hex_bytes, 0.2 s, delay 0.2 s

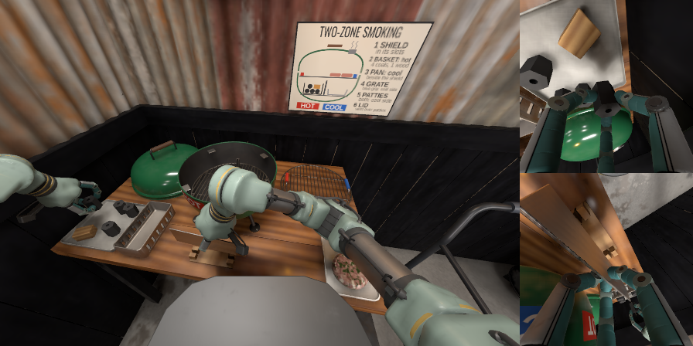R -144 447 249, -41 91 9, -87 -37 -33, 0, tips 0 -6 145, 9 5 146, -5 3 145. L -591 468 395, -8 90 42, -100 -6 -7, 29, tips 0 22 146, 20 -12 146, -20 -12 146. Base. Head 0 40. Camera 565, 0 65 76, 100 0 0

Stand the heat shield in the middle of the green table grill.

76B8C060384079A8FAD0B8008008008008008008008008007C85D980A8B87E8999E66800800800800800800800800800800800800800800
